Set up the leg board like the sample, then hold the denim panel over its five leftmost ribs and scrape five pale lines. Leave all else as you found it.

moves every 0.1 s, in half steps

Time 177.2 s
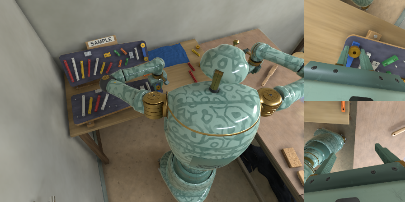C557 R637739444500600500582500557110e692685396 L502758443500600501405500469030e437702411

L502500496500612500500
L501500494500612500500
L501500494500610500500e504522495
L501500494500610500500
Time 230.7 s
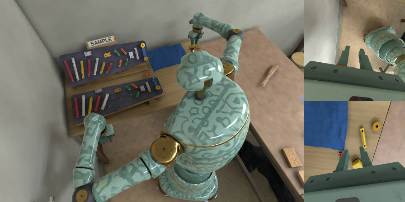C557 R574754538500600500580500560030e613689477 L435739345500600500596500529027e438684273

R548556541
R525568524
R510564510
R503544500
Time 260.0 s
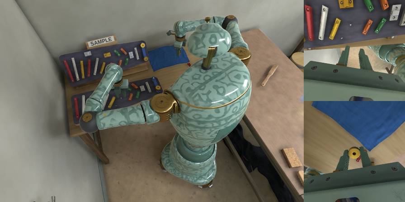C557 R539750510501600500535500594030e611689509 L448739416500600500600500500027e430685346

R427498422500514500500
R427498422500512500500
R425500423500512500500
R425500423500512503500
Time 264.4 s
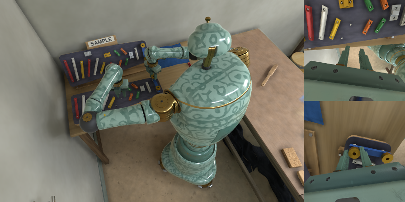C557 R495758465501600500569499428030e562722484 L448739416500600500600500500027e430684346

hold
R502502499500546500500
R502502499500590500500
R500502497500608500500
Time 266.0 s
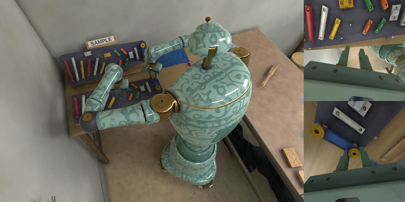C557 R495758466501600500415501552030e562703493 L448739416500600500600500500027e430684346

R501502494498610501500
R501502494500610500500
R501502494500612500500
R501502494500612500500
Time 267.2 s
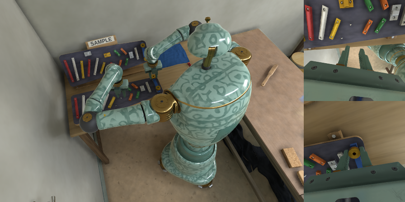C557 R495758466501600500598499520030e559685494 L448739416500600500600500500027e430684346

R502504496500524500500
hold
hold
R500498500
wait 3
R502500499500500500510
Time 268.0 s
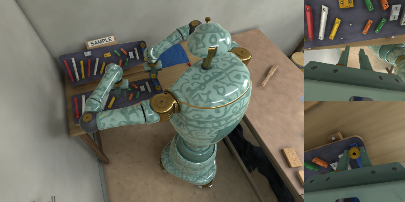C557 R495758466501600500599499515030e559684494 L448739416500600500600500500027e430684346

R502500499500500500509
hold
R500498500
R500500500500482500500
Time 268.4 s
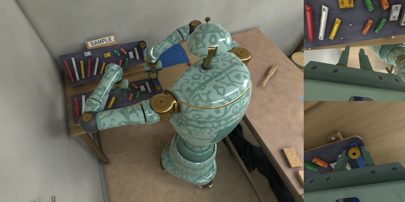C557 R495758466501600500599499517039e559684494 L448739416500600500600500500027e430684346

R500502497500442500500
R502502496500406500500
R502500496500392500500
R502500499500390500500
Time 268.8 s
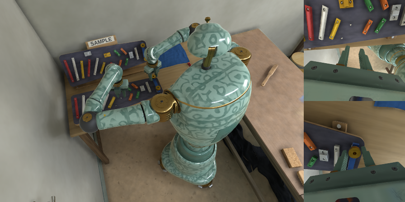C557 R495759465501600500566499575039e560688494 L448739416500600500600500500027e430684346

R500500500500390500500
R501500502501390502500
R500500500501390502500
R500500500500390500500
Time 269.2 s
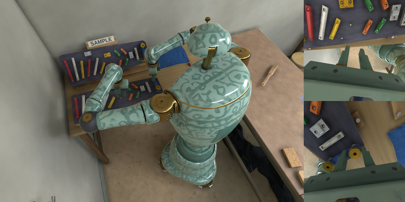C557 R495759465501600500491500600039e561695494 L448739416500600500600500500027e430684346

R500498500500388500500
R502498499500390500500
R502500499500390500500e504534495
R500500500501390502500
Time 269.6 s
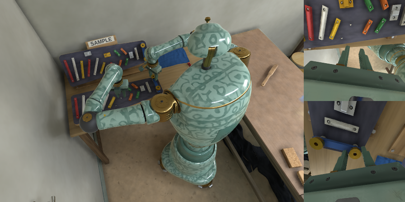C557 R495759465501600500421501561039e562701494 L448739416500600500600500500027e430684346

R500500500501390502500
R500498500500390500500
R500500497500390500500
R502500499501390502500
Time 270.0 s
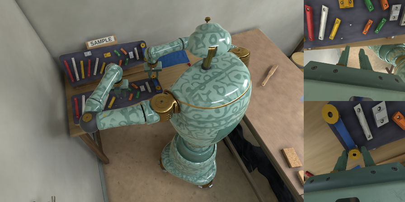C557 R495759465501600499400501494039e562706492 L448739416500600500600500500027e430684346

R500500500501390502500e502530489
R500498500500390500500
R502498499502388499500
R502500499501388502500
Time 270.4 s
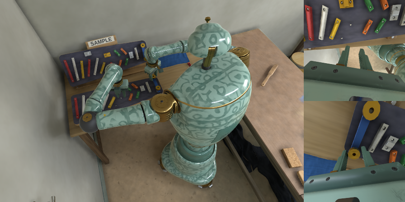C557 R495759465501600500445501417039e562712490 L447739416500600500600500500027e430684346

R500500500501390502500e500530487
R500498500500390500500
R500498500500390500500
R500500500500390500500
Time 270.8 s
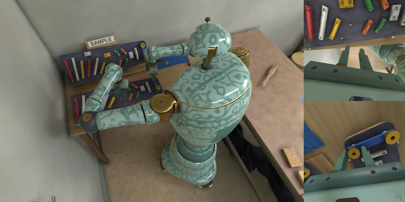C557 R495759465501600499523499403039e562717488 L447739416500600500600500500027e430684346

R502500499501390502500e498528481
R502500499501408502500
R500500500500448500500
hold
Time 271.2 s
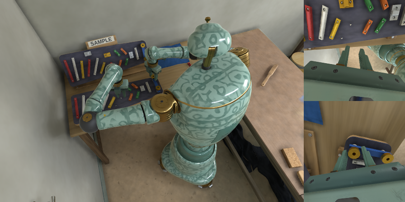C557 R495759465501600499569499428039e562722485 L448739416500600500600500500027e430684346

hold
R502498499500502500461
hold
hold
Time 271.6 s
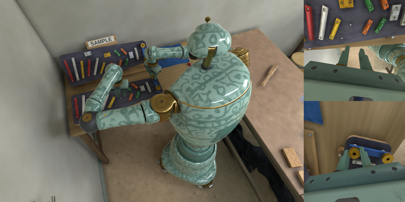C557 R495759465501600499569499428029e562721485 L447739416500600500600500500027e430684346

hold
R502500499500516500500
R502500499500558500500
R502500499500594500500e500482513
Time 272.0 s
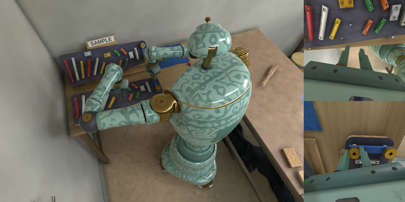C557 R495759465501600500547499412029e562720486 L448739416500600500600500500027e430684346

R502500499500610500500
R503500498500612500500
R503500498500612500500
R502500496500610500500e498478511
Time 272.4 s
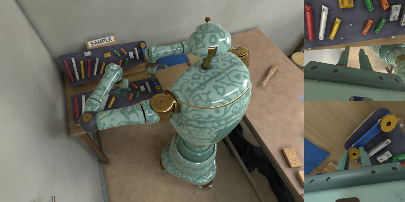C557 R495759465500600500467500406029e563715489 L447739416500600500600500500027e430684346

R502500496499610498500
R502500496499610498500
R502500496499612498500
R502500496500612500500e500478507
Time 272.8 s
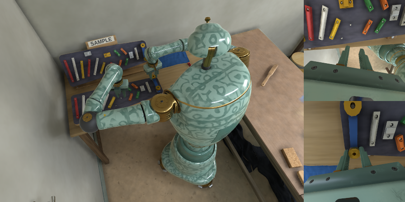C557 R495759466501600500408501460029e562709492 L448739416500600500600500500027e430685346

R502500496500610500500
R502500496497610500500
R502500496497610500500
R502500496498610501500
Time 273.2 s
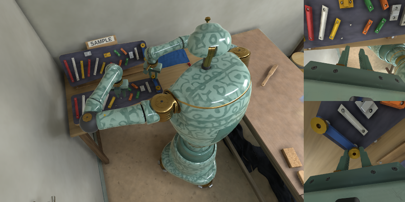C557 R495759466501600500408501539028e562704493 L448739416500600500600500500027e430684346

R501500494500612500500
R501500494500612500500e498478504
R501500494498610501500
R501500494498610501500
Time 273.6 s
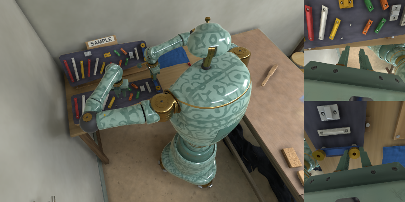C557 R495759466501600500466500594028e561698494 L448739416500600500600500500027e430684346

R502500496498610501500
R502500496500610500500
R502500496500610500500
R502500496500610500500
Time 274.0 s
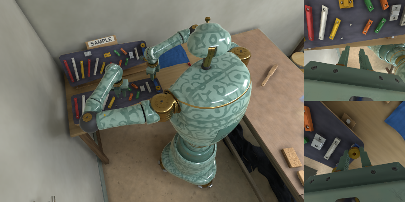C557 R495759466501600500545499589028e561692494 L448739416500600500600500500027e430684346

R502500496500610500500
R502500496500612500500e496476498
R502500496500612500500
R502500496500594500500
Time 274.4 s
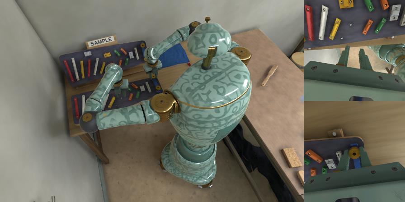C557 R495759466501600500596499529028e559686494 L447739416500600500600500500027e430684346

R502500496500552500500
hold
hold
R502498499500500500500
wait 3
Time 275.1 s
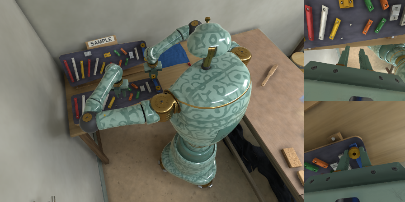C557 R495759466501600500599499515028e559684494 L447739416500600500600500500027e430684346

R502498499500500500510
hold
hold
hold
R500500500
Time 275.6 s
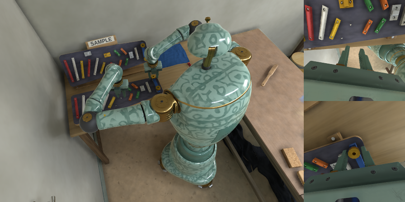C557 R495759465501600500599499515038e559684494 L448739416500600500600500500027e430684346

R502500499500470500500
R500500497500426500500
R500500497500398500500
R502500499500390500500
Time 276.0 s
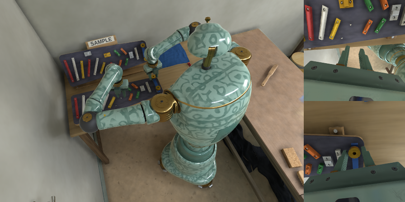C557 R495759465501600500583499556038e560687494 L448739416500600500600500500027e430684346

R502500499500390500500
R500500500500390500500
R500500500500390500500
R500500500501390502500
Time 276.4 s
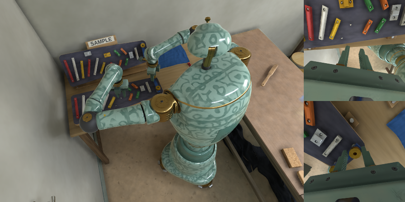C557 R495759465501600500515500599038e561694494 L448739416500600500600500500027e430684346

R500500500501390502500
R502500499500390500500
R502498499502390499500e504532495
R500498500500390500500
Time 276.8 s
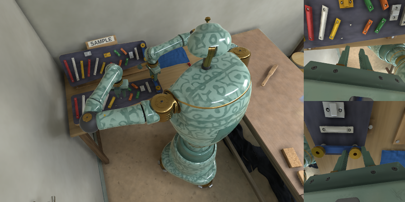C557 R495759465501600500438501579038e562700494 L448739416500600500600500500027e430684346

R500500500500388500500
R500500500501388502500
R502500499501390502500
R502500499500390500500
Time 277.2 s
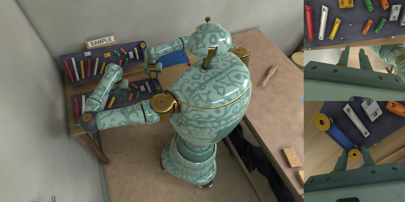C557 R495759465501600500400501508038e562706493 L448739416500600500600500500027e430684346

R500500500500390500500
R500498500501390502500
R502498499501390502500e502530489
R502498499500390500500
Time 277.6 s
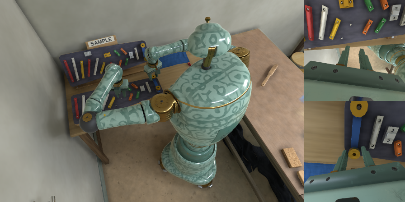C557 R495759465501600500426500433038e563711491 L448739416500600500600500500027e430684346

R500500500502390499500
R500500500501390502500
R500500500501390502500e499528486
R500500500500390500500
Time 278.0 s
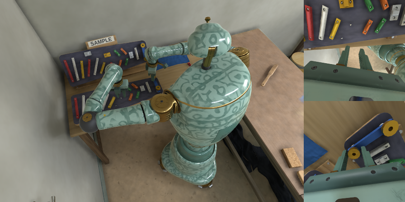C557 R495759465501600500498500400038e563716488 L448739416500600500600500500027e430684346

R502500499500390500500
R502498499500390500500e500526483
R500498500501418502500
R500500500500462500500
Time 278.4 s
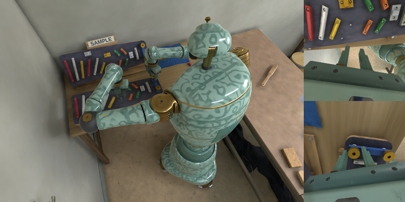C557 R495759465501600499566499425038e562721485 L448739416500600500600500500027e430684346

hold
R502500499502500499462
hold
hold
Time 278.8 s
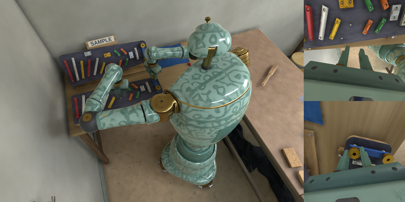C557 R495759465501600500569499428029e562721485 L447739416500600500600500500027e430684346

hold
hold
R500498497500528500500
R500498497500572500500
R500498497500602500500
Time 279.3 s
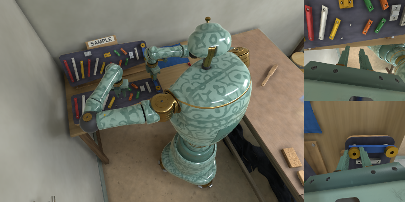C557 R495759465501600500550499413029e562719486 L448739416500600500600500500027e430684346

R500500497500610500500e504480515
R500500497500612500500
R500500497500612500500
R502500496500610500500
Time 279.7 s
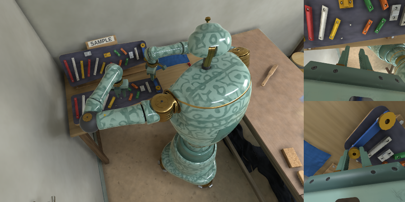C557 R495759465501600500461500408029e562714489 L448739416500600500600500500027e430684346

R502500496500610500500e501480512
R502500496500610500500
R502500496500610500500
R502500496500610500500
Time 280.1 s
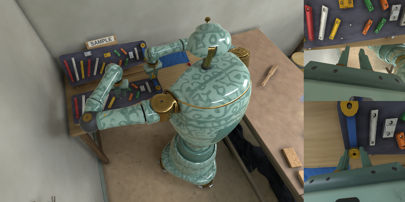C557 R495759465501600500406501465029e562709492 L448739416500600500600500500027e430685346

R502500496500610500500
R502500496500610500500e499478506
R502500496500610500500
R501500494500612500500
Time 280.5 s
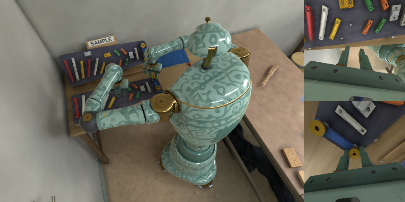C557 R495759466501600500411501545029e562703493 L448739416500600500600500500027e430684346

R501500494500612500500
R501500494500610500500
R502500496500610500500e498478504
R502500496500610500500
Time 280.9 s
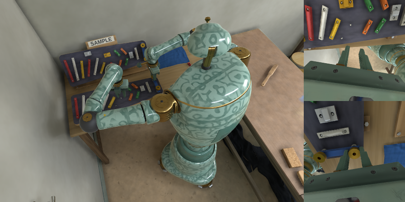C557 R495759466501600500472500596029e561698494 L448739416500600500600500500027e430684346

R502500496500610500500
R501500494500610500500
R501500494500610500500
R502500496500610500500
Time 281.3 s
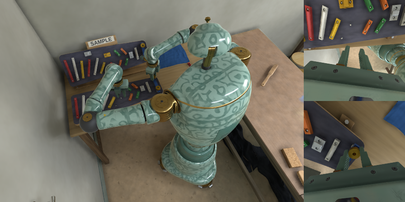C557 R495759466501600500551499586029e560691494 L448739416500600500600500500027e430684346

R502500496500610500500
R502500496500610500500e495476496
R502500496500610500500
R502500496500582500500
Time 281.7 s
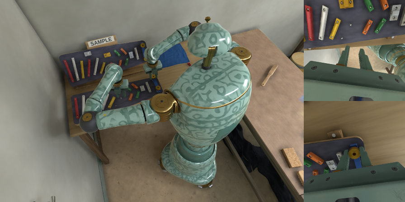C557 R495759466501600500597499524029e559685494 L448739416500600500600500500027e430684346

R502500496500538500500
hold
hold
R502498499500500500500
hold
hold
hold
R502498499500500500500
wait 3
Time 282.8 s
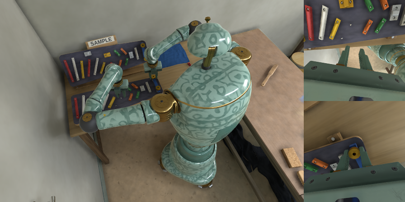C557 R495759466501600500599499515029e559684494 L447739416500600500600500500027e430684346

R502498499500500500510
hold
R502498499500498500500
R502500499500466500500
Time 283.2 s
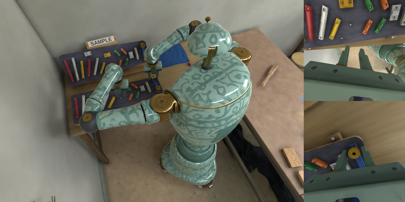C557 R495759465501600500598499518039e559684494 L448739416500600500600500500027e430684346

R500502497500422500500
R500500497500396500500
R500500500500390500500
R500500500500390500500
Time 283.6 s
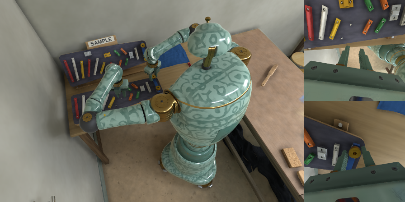C557 R495759465501600500560499580039e560689494 L448739416500600500600500500027e430684346

R500500500500390500500
R502498499500390500500
R503498500501390502500
R500500500501390502500
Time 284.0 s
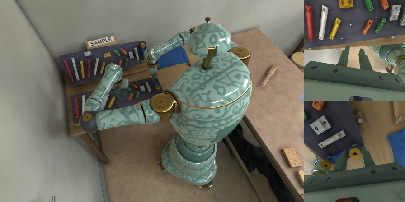C557 R495759465500600500482500598039e561695494 L448739416500600500600500500027e430684346

R500500500500390500500
R500500500500390500500
R502500499500390500500e504532495
R502500499501390502500
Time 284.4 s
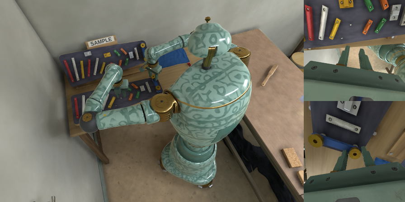C557 R495759465501600499416501554039e562701494 L448739416500600500600500500027e430684346

R500498500501390502500
R500498500503390500500
R499500498502390499500
R500500497500390500500
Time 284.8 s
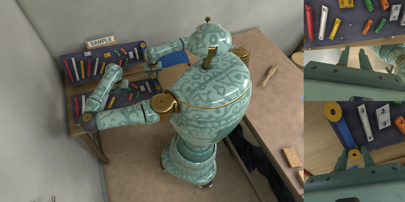C557 R495759465501600500403501476039e562706492 L448739416500600500600500500027e430684346

R502498499500390500500e503532490
R503498500500390500500
R500500500500390500500
R500500500501390502500
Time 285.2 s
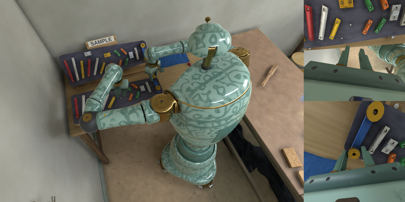C557 R495759465501600500451500413039e562712490 L448739416500600500600500500027e430684346

R500500500501390502500
R500498500500390500500
R500500500500390500500e500526483
R502500499500388500500
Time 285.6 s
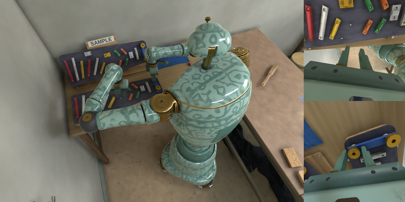C557 R495759465501600499530499405039e563717487 L447739416500600500600500500027e430684346

R502500499501390502500
R500500500501422502500
R500498500502466499500
hold
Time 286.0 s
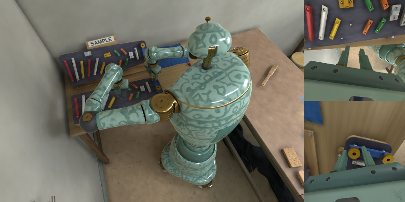C557 R495759465501600500570499428039e562720485 L448739416500600500600500500027e430684346

R502498499500500500461
R502500499
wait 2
R502500499500502500500
R502500499500534500500e501500502
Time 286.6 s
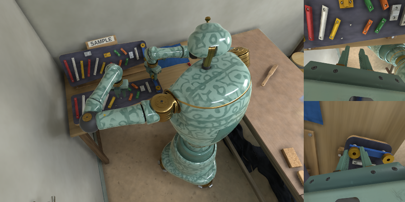C557 R495759465501600500569499428030e562720485 L447739416500600500600500500027e430684346

R502500499500578500500
R502500499500602500500
R502500499498610501500
R503500498498612501500e502480513
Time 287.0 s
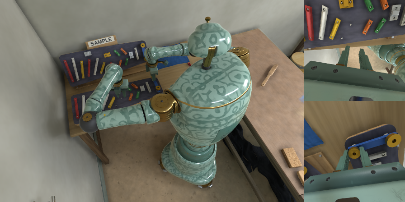C557 R495759465501600500510500400030e562716488 L448739416500600500600500500027e430684346

R502500496500610500500
R502500496500610500500
R502500496498610501500
R502500496500612500500e500480510
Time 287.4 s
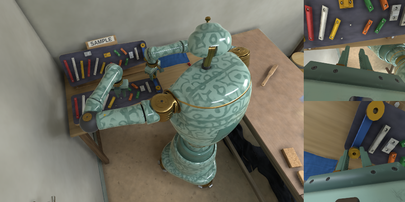C557 R495759466501600500434501425030e562711490 L448739416500600500600500500027e430684346

R502500496500612500500
R502500496498610501500
R502500496500610500500
R501500494500610500500
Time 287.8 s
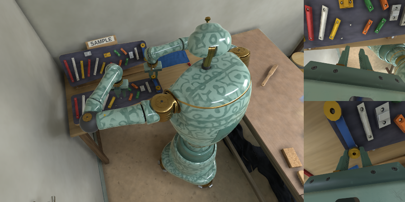C557 R495759466501600500401501487030e562706492 L448739416500600500600500500027e430684346

R501500494498610501500e499480506
R501500494498612501500
R501500494500612500500
R501500494500610500500
